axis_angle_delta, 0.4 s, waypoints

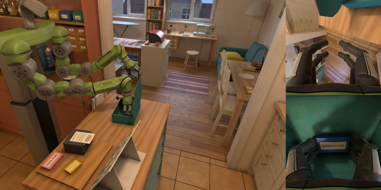R 634 40 21, 14 0 -99, 2 100 0, 74, tips 19 -46 147, 18 44 146, -18 44 146, -18 -45 146. L 632 281 198, 57 0 -82, -82 -1 -57, 26, tips 18 21 147, 18 -21 147, -18 -21 147, -18 21 147. Base. Camera 883 -1008 808, -13 85 -51, 98 17 3

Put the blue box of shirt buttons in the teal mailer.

right position: 0.0 0.0 0.0; gripper: 8.1; thumb: 0.0 -0.4 0.0; index: 0.0 0.4 0.0; middle: 0.0 0.4 0.0; ring: 0.0 -0.4 0.0
left position: 0.0 0.0 0.0; rotation: 1.00 0.02 0.02 0.1; gripper: 2.7; thumb: 0.0 0.0 0.1; index: 0.0 0.0 0.0; middle: 0.0 0.0 0.0; ring: 0.0 0.0 0.0
base: 0.0 0.0 0.0
